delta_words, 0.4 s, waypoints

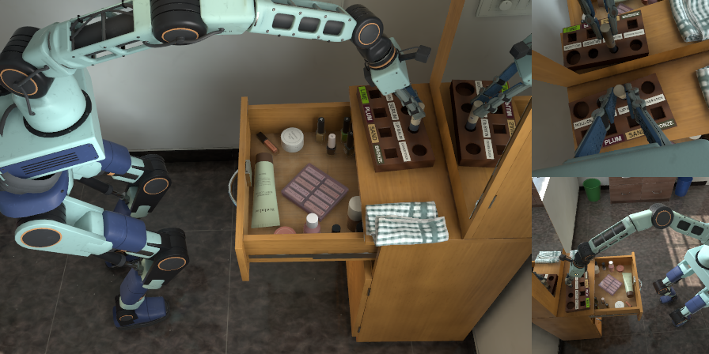R 285 962 825, 51 86 0, 0 0 -100, 20. Base. Camera 1817, -5 83 56, 100 6 0

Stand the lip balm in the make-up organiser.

R left 2 down 9 near 2 close 8 B500500500
